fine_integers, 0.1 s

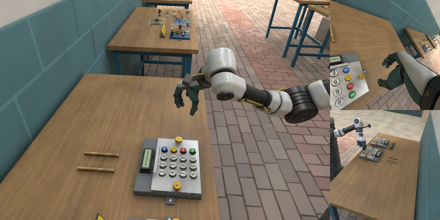R 490 -520 152, 0 0 -100, 24 -97 0, 44, tips 15 17 124, 24 76 125, 6 76 125, -10 40 66, -22 39 60. Base. Camera 822 60 608, -33 -75 -58, -92 39 2
48958,-52004,15207,-31172,-3818,14,4403,1479,1687,12421,2416,7581,12516,643,7599,12531,-991,4010,6593,-2168,3885,5956,0,0,0

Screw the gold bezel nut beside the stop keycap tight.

done
